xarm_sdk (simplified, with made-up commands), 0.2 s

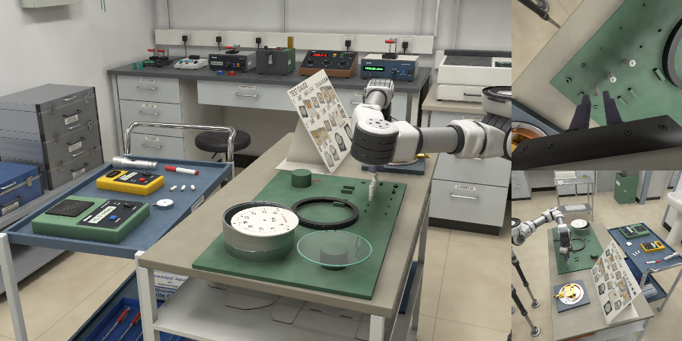R 561 -126 82, 0 1 -100, 49 87 1, 23. Base. Camera 341 1399 632, 34 -87 -35, -93 -36 -2
arm.set_servo_cartesian([561.2, -125.8, 81.7, 179.6, -0.5, 150.5])
arm.set_gripper_position(180)
base.move(0.0, 0.0, 0.0)

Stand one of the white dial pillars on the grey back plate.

arm.set_servo_cartesian([560.2, -126.0, 68.2, 179.9, -0.4, 150.5])
